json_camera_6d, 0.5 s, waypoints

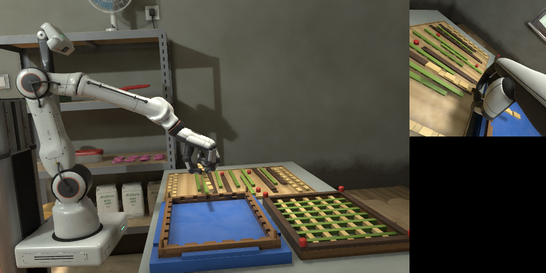R -3 143 1224, 11 98 16, 99 -12 7, 0, tips 24 52 155, 26 81 157, 9 64 89, -14 60 79, -31 60 72. Base. Camera 1171, -6 -99 -14
{"arm": {"position": [-0.003, 0.143, 1.224], "rotation": [-0.083, -0.150, 0.985, 0.991, -0.118, 0.066], "gripper": 0.000, "thumb": [0.024, 0.052, 0.155], "index": [0.026, 0.081, 0.157], "middle": [0.009, 0.064, 0.089], "ring": [-0.014, 0.060, 0.079], "little": [-0.031, 0.060, 0.072]}, "base": [0.000, 0.000, 0.000]}

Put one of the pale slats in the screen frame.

{"arm": {"position": [0.077, 0.165, 1.052], "rotation": [-0.068, -0.139, 0.988, 0.984, -0.175, 0.043], "gripper": 0.000, "thumb": [0.025, 0.059, 0.151], "index": [0.027, 0.074, 0.153], "middle": [0.009, 0.065, 0.089], "ring": [-0.014, 0.060, 0.079], "little": [-0.031, 0.060, 0.072]}, "base": [0.000, 0.000, 0.000]}
